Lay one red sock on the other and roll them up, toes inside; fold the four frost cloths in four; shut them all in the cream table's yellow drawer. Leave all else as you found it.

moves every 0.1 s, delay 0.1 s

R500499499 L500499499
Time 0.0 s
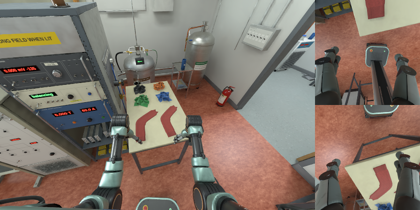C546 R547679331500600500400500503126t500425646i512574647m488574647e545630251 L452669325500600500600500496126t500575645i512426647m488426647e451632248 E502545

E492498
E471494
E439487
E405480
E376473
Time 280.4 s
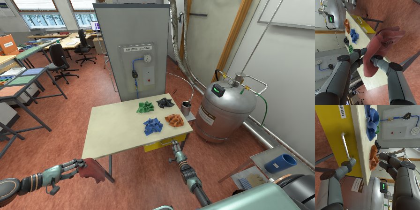C542 R529696345474524594496403524055t500464645i512535647m488536647e560635229 L401653295556560556458580457002t500512646i512493649m488493648e374594186 E485542

R499498495504499500500
R500498497503499500500
hold
R501499499
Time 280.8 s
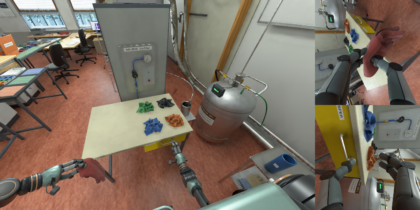C542 R528695343473518595495402517055t500464645i512535647m488536647e560635228 L401653295556560556458580457002t500512646i512493649m488493648e374594186 E485542

hold
hold
R501500499
R501503499e500504500 L501503500e500505500
R501510500e500511500 L501510500e500512500
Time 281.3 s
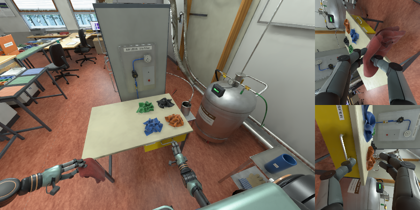C542 R528695343473517595495402517055t500464645i512535647m488536647e560635228 L401653295556560556457580457002t500512646i512493649m488493648e374594186 E485542

R501518500e500519500 L501518499e500519500
R501525500e499523502 L501524499e502526500
R501528499e499524504 L501527499e505531500
R501525499e499522502 L501524500e503527500
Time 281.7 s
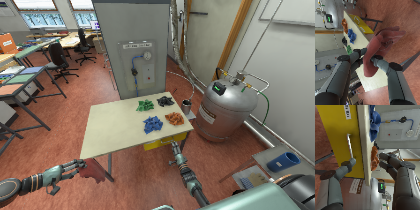C542 R528696343473517595495402517055t500464645i512535647m488536647e560634229 L401654295556560557458580457002t500512646i512493649m488493648e374594186 E485542

R501522499e500522500 L501521499e501523500
R501521499e500522499 L501520499e500521500
R501520499e500521499 L501519499e500521500
R501519500e500521499 L501519499e500521500
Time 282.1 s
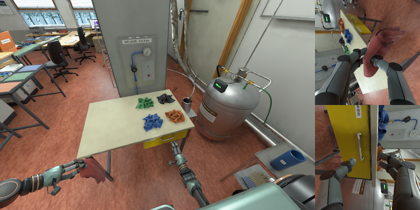C542 R528697343473517595495402517055t500464645i512535647m488536647e559634229 L401655295556560556458580457002t500512646i512493649m488493648e375595186 E485542

R501516500e501521497 L501516500e497516500
R501509500e501516495 L501509500e494507500
hold
hold
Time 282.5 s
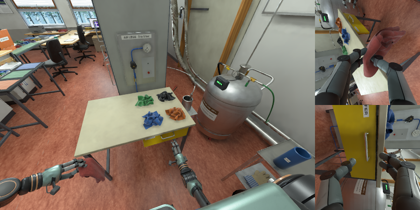C542 R528695343473517595495402517055t500464645i512535647m488536647e560635228 L401653295556560557457580457002t500512646i512493649m488493648e374594186 E485542

R501499499
L501499499
hold
hold
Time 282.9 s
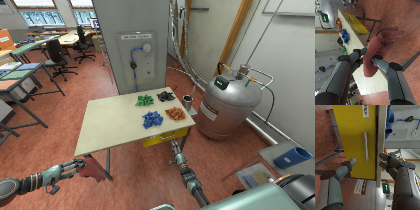C542 R528695343473517595495402517055t500464645i512535647m488536647e560635228 L401653295556560556458580457002t500512646i512493649m488493648e374594187 E485542

hold
hold
hold
hold
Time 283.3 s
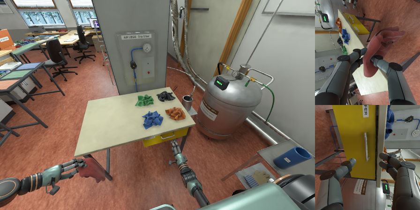C542 R528695343473517595495402517055t500464645i512535647m488536647e560635228 L401653295556560556458580457002t500512646i512493649m488493648e374594187 E485542

hold
hold
hold
hold
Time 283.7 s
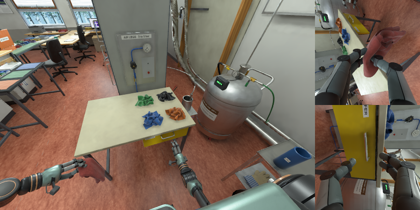C542 R528695343473517595495402517055t500464645i512535647m488536647e560635228 L401653295556560556458580457002t500512646i512493649m488493648e374594187 E485542

hold
hold
R499502505t500508500i500492500m500491500
R497504511t500512500i500488500m500488500
R495505517t500502500i500499500m500499500
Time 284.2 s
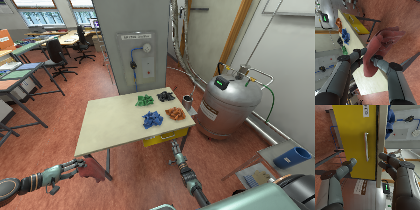C542 R528696345473517595495402517047t500467646i512532647m488532647e560635229 L401653295556560557458580457002t500512646i512493649m488493648e374594187 E485542

R495506520500499500500t500508498i500494498m500494498
R494506522t500504500i500496500m500495500
R494506522t500507499i500494499m500493499
R493506522t500514496i500488498m500488497
